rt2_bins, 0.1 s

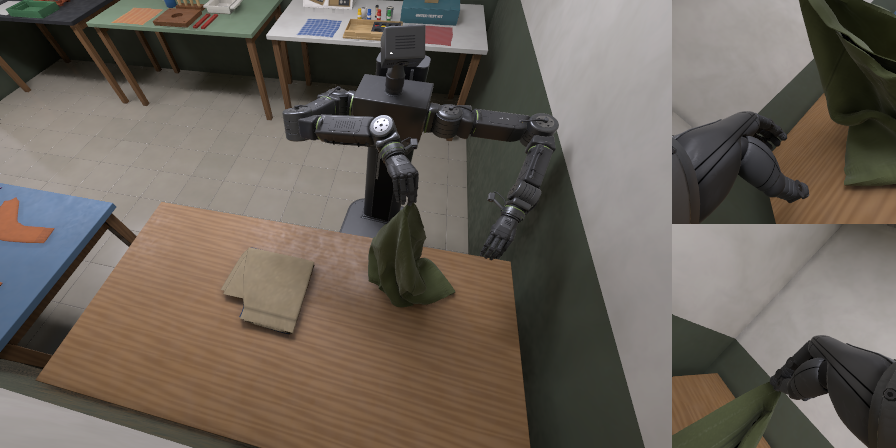R 564 154 443, 55 36 -75, 63 41 66, 0, tips 12 37 104, 20 37 104, 4 44 107, -11 38 102, -23 40 92. L 490 415 202, 45 -15 -88, -84 27 -47, 61, tips 13 -2 105, 18 -76 105, 4 -76 105, -11 -76 102, -23 -76 91. Base. Camera 1081 147 1045, -53 -21 -82, -31 95 -4

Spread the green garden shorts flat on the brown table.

0 133 128 137 132 122 129 255 128 128 128 128 128 128 128 128 128 128 128 128 128 128 128 128 128 128 128 128 128 65 128 128 128 128 128 128 128 128 128 128 128 128 128 128 128 128 128 128
